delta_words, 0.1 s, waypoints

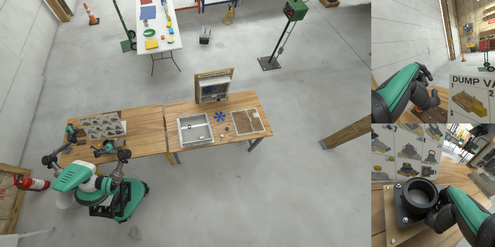R -925 1690 573, -11 98 14, 58 -5 81, 7, tips 24 31 108, 18 62 108, 6 43 74, -10 40 66, -22 39 60. L -1248 1487 749, -11 73 68, 71 53 -45, 13, tips 17 -27 106, 17 -67 108, 7 -44 74, -10 -40 66, -21 -39 60. Base. Camera 1757, -6 89 45, 100 7 0

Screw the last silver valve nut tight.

R right 7 near 5 tipaway 0 close 2t494502499i500499500m500500500r500500499l500500500 L right 2 up 1 cw 1 open 1t500500501i499500500m500500500r500500500l500500500 B500499500
